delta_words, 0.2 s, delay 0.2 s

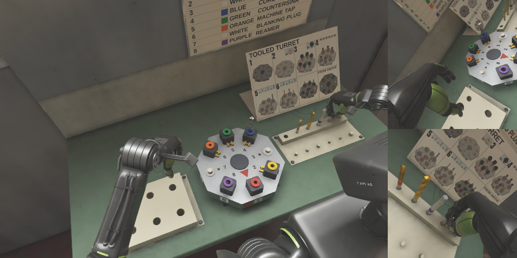R 478 852 721, -4 100 7, -46 -8 88, 1, tips 15 37 124, 24 53 125, 6 54 125, -10 40 63, -21 39 57. L -120 652 406, 0 100 0, -18 0 -98, 58, tips 15 -10 125, 24 -83 126, 6 -83 125, -10 -40 66, -21 -40 59. Base. Camera 929, -7 78 63, 100 10 0

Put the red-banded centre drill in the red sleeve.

R left 5 up 74 near 2 ccw 2 close 1t500504499i499498499m500498499r500500498l500500500 L near 1 close 1t500500500i500499500m500499500r500500500l500500499 B500500500
